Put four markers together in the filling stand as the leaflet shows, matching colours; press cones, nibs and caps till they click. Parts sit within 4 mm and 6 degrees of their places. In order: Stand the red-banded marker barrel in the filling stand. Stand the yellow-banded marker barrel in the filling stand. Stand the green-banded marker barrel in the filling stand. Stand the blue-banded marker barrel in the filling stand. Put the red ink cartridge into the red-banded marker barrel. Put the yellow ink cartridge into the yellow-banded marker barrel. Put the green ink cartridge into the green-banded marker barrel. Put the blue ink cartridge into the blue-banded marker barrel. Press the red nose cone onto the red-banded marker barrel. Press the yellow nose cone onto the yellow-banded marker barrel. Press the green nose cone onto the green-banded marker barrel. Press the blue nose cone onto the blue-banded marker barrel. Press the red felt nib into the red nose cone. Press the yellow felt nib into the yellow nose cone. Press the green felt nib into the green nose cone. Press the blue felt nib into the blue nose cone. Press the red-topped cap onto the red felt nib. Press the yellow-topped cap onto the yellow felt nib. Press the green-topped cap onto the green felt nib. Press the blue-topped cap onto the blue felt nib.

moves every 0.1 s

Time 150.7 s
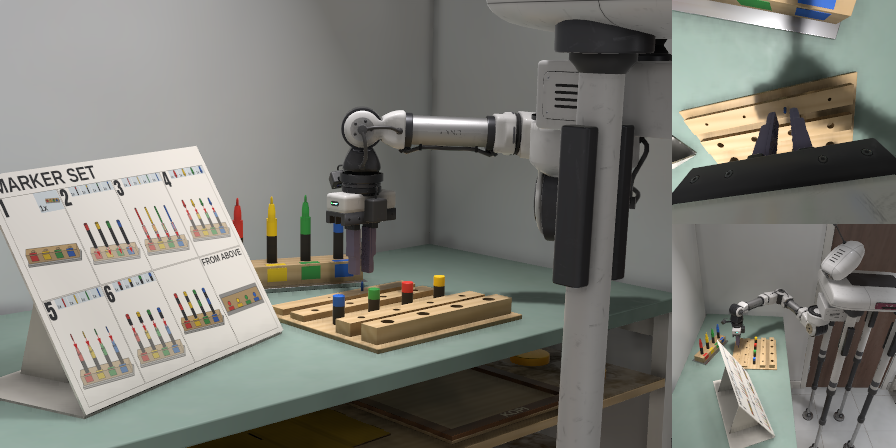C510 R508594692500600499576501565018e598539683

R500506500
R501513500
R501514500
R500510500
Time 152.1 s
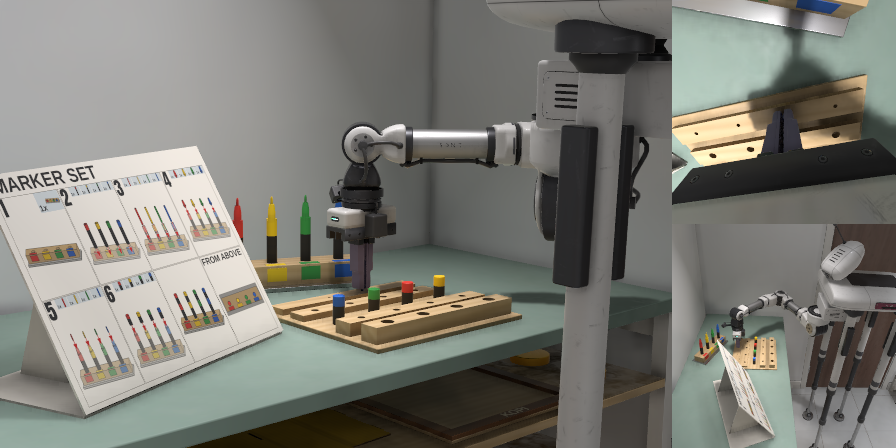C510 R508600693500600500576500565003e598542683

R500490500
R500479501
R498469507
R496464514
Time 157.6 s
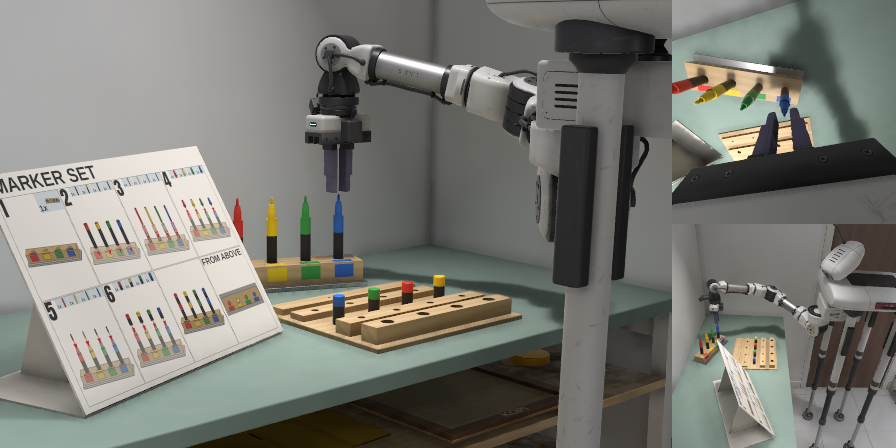C510 R498564728499600500576501565018e575527684

R509486482500500500516
R515495470
R520503460
R523509455
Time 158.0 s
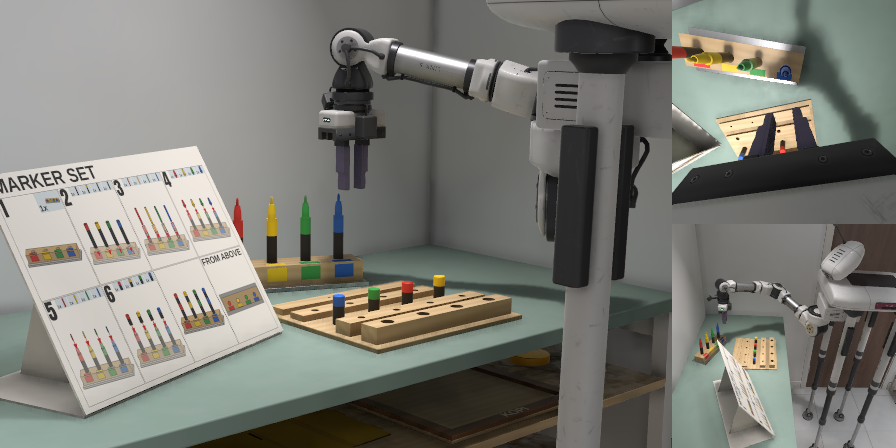C510 R504562716499600500576500565025e586525683

R523512453
R522515453
R522517454
R522519455500500500500
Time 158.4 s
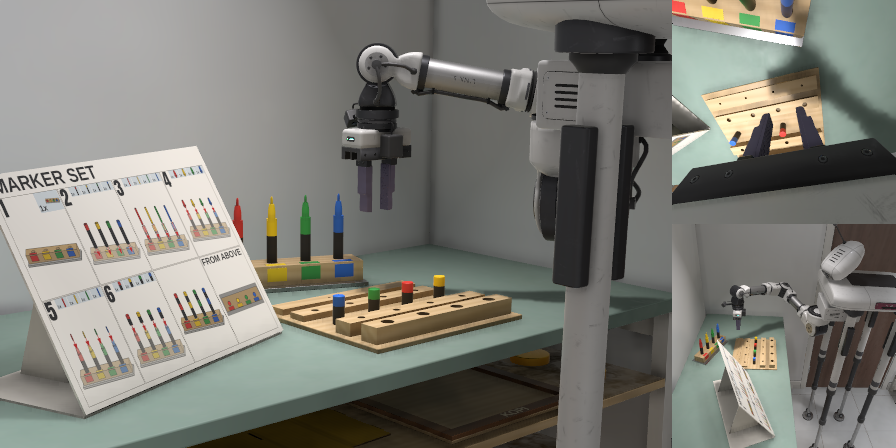C510 R515570694500600500576500565034e601527680

R521521456
R521524457
R520526459
R516528467
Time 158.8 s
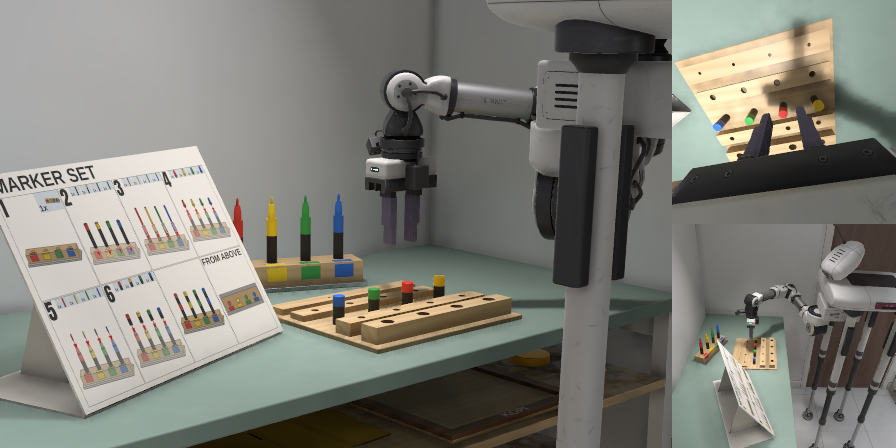C510 R523580676499600500576500565034e613532676

R511527477
R505522488
R501516496
R500510500
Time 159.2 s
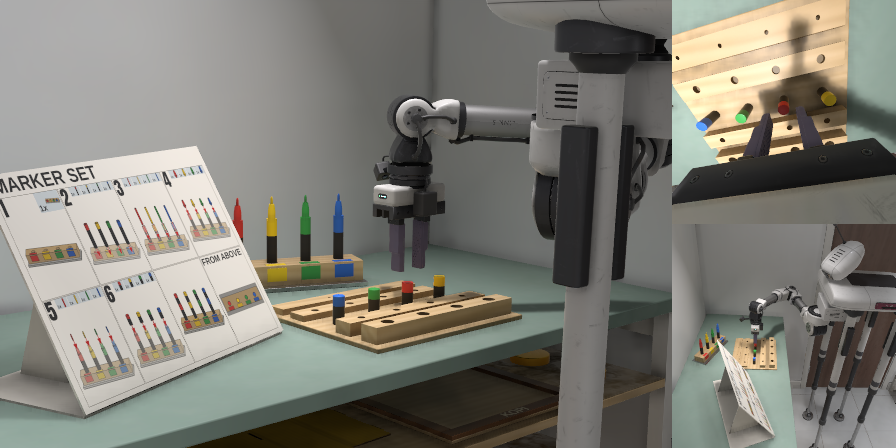C510 R525588672500600500576500565034e616536675

R500506500
hold
hold
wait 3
R499509499
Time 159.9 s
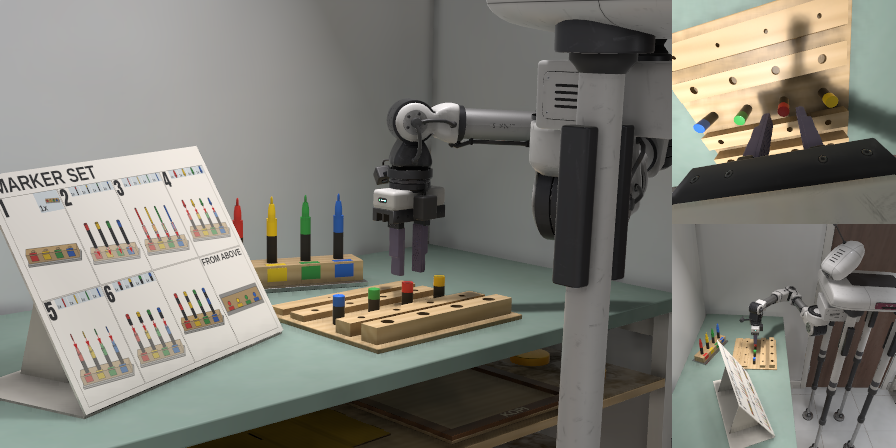C510 R525589672500600500576501565034e616537676

R499518499
R499519499
R500514500
R500509500
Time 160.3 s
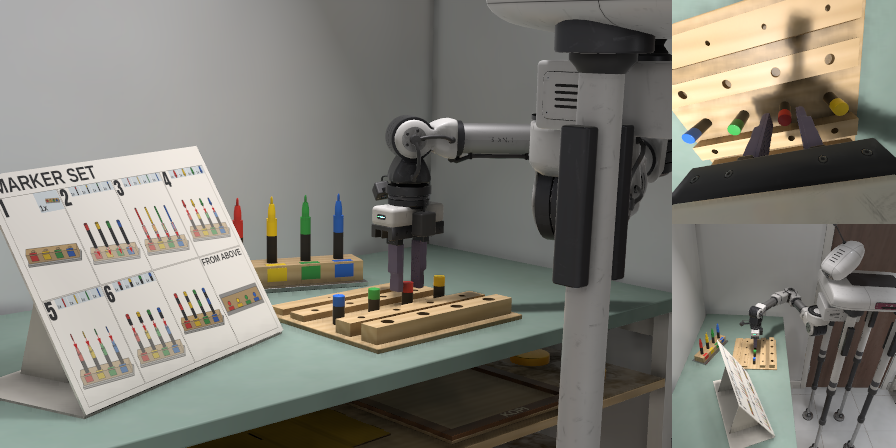C510 R525596672500600500576501565034e616540676

R500505500500500500466
hold
R500501500
hold
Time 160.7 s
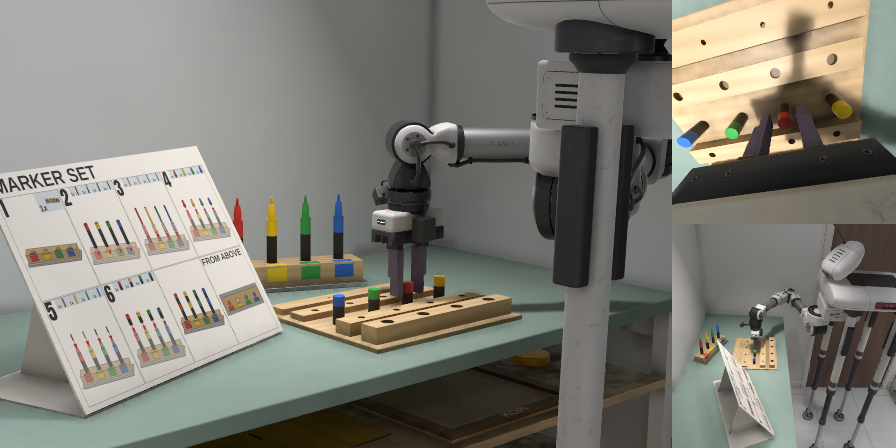C510 R525598672500600500576501565034e616541676

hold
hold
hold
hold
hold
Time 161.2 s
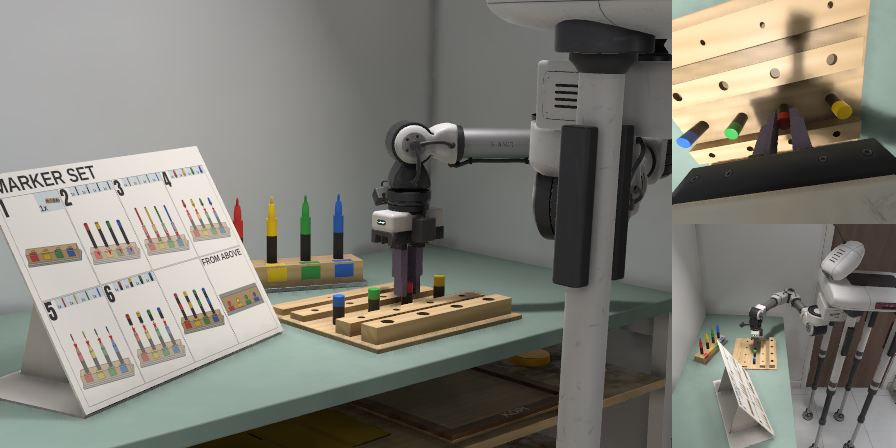C510 R525598672500600500576501565017e616541676

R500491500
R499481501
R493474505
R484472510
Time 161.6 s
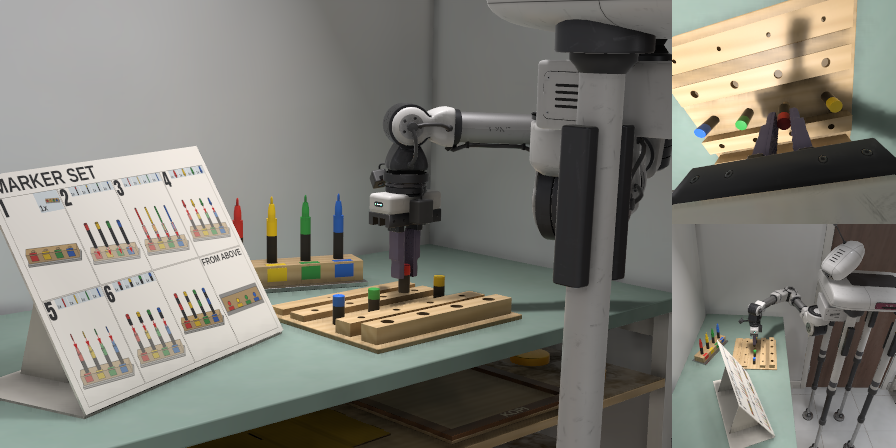C510 R523589673500600500576501565018e615538676

R474471516
R466470520
R461470523
R459472524
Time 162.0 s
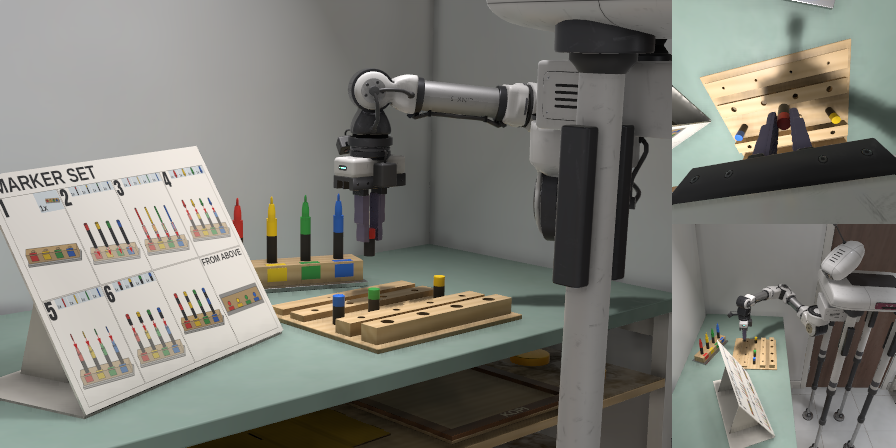C510 R508577682500600499576501565017e601531681

R459474525
R459475525
R459476525500500500500
R458477526
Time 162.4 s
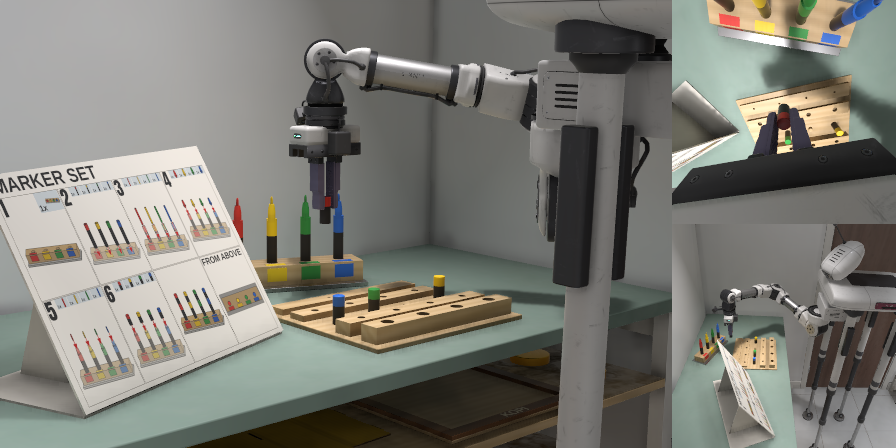C510 R491566693500600499576501565017e582526683

R458478526
R458479526501500500500
R457481526
R456483527
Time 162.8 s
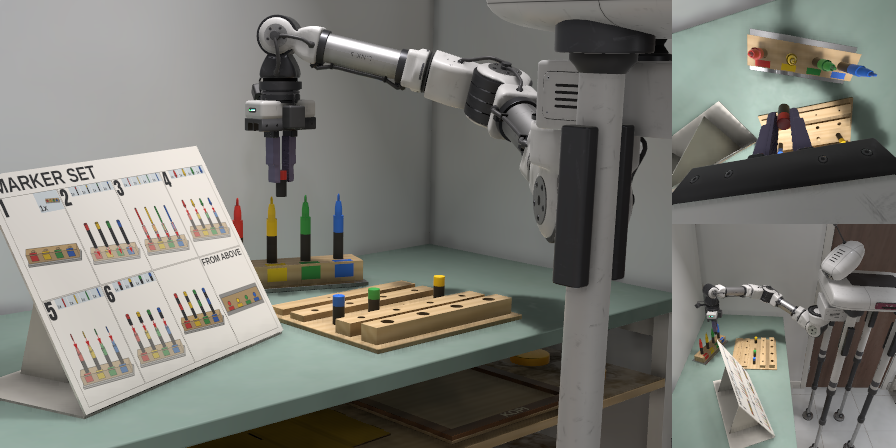C510 R473557704500600499576501565017e560522681

R456485527
R459490525501500500500
R469499519
R481508512
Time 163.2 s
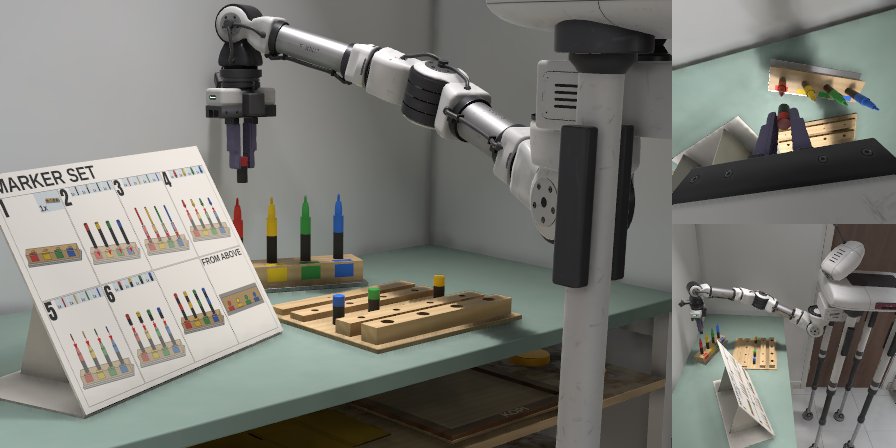C510 R458553712500600499576501565017e535521673

R491513507
R497514503
R500510501
R501506501
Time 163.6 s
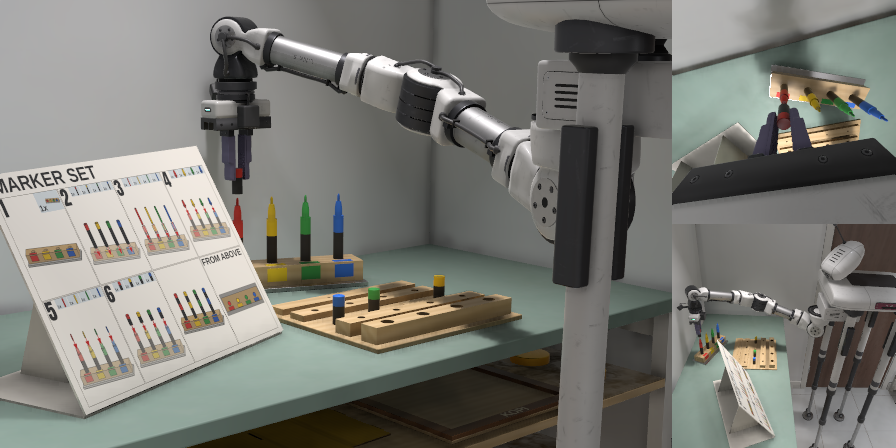C510 R456558714500600500576500565017e533523672

hold
hold
hold
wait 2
R500508500
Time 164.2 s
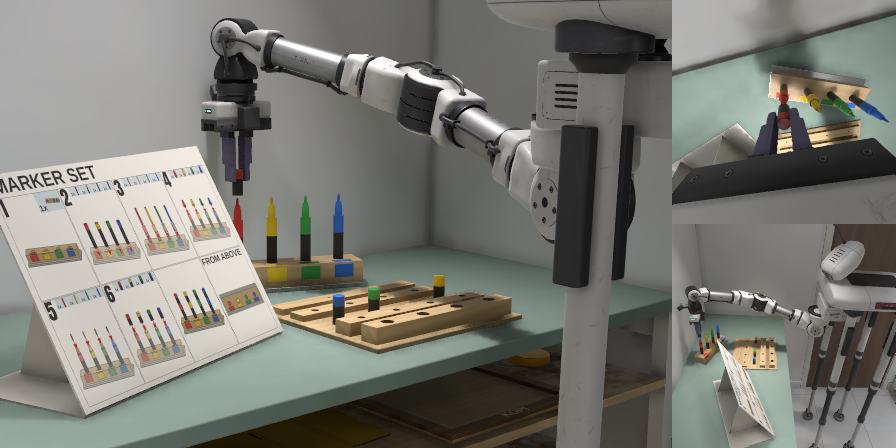C510 R456558714500600500576500565017e533524673

R499516500
R499521500
R500520500
R501516500
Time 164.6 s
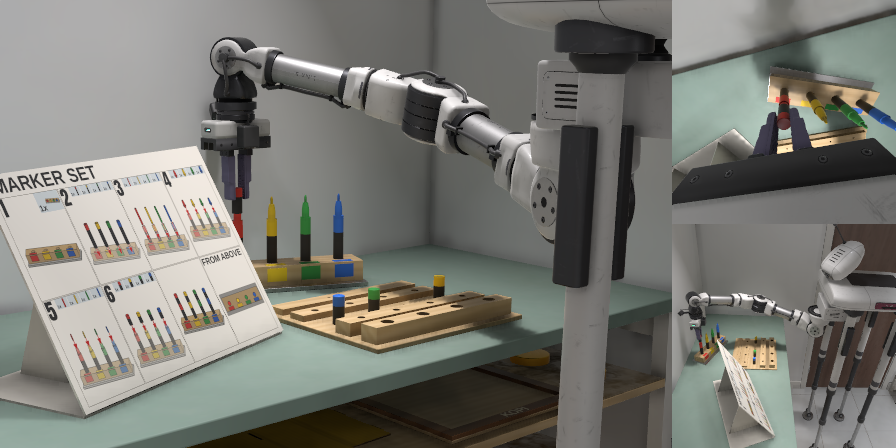C510 R456567714500600500576500565017e535527675

R500512500
R499510499
R500509499
R500512500
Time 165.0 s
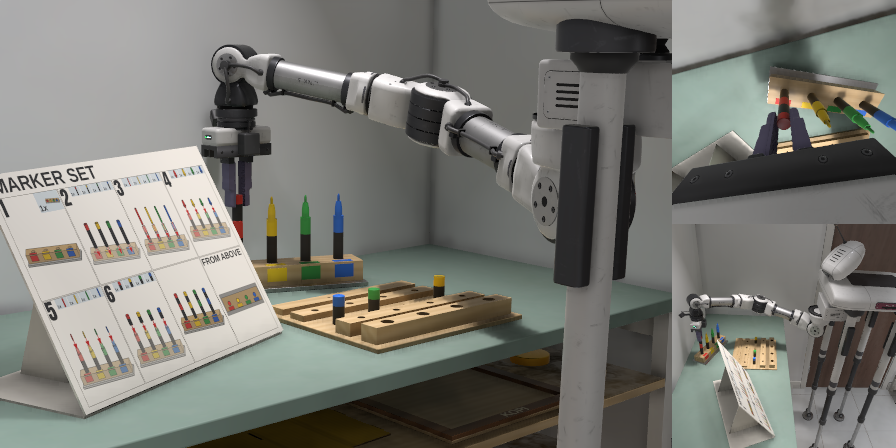C510 R456569713499600500576500565017e536529676

R500514501
R500514501
hold
hold
R499508501
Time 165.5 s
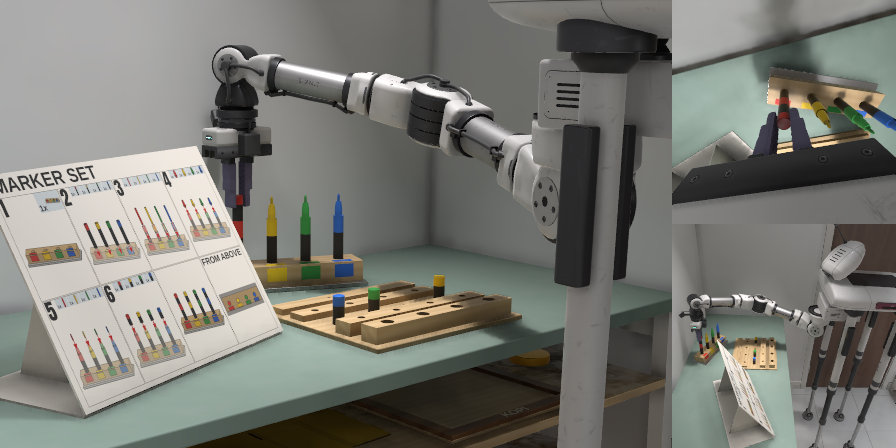C510 R456569713499600501576500565017e536529676

R499503501499500499517
R500501500
R500501500
hold
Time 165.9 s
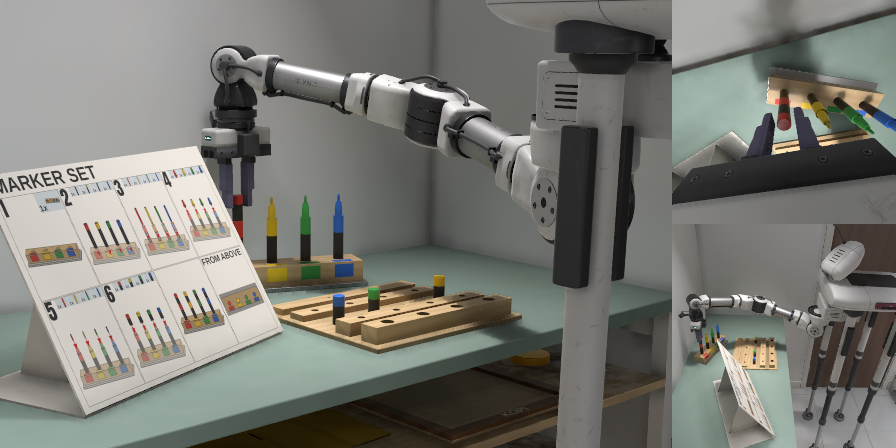C510 R456569714500600500576500565034e536529676

hold
hold
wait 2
R500489500
R501479500
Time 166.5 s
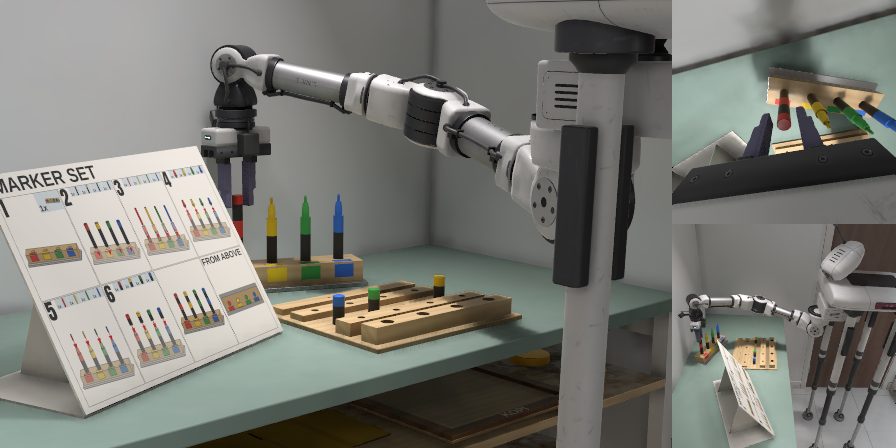C510 R456568714500600500576500565034e535528675

R505476498
R513482495
R528490491
R541497486
